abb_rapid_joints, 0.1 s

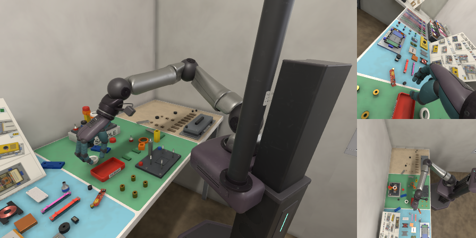R joints -5 70 88 102 -71 47 1, 253 471 113, 0 -1 -100, -25 97 -1, 24, tips 15 27 125, 24 66 125, 6 67 125, -10 40 66, -22 39 59. Torso joints 624. Base. Camera -301 518 487, 77 -50 -41, -52 -85 6
MoveAbsJ [-5.2,70.1,87.8,101.6,-71.3,47.4,1.1], vmax, fine, tool0;
g_MoveTo 24.0;
Set_thumb [14.9,27.4,124.6];
Set_index [23.9,66.3,125.0];
Set_middle [6.4,66.6,125.3];
Set_ring [-10.1,40.4,66.2];
Set_little [-21.6,38.8,59.3];
Set_torso [623.8];
Set_base [0.0,0.0,0.0];

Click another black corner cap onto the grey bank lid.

MoveAbsJ [-11.0,76.9,84.3,96.8,-73.0,46.2,-7.7], vmax, fine, tool0;
Set_thumb [15.6,27.4,125.2];
Set_index [23.9,66.2,125.1];
Set_middle [6.3,67.4,125.3];
Set_ring [-10.2,40.5,65.9];
Set_little [-21.1,39.2,59.0];
Set_base [0.0,-0.1,0.0];
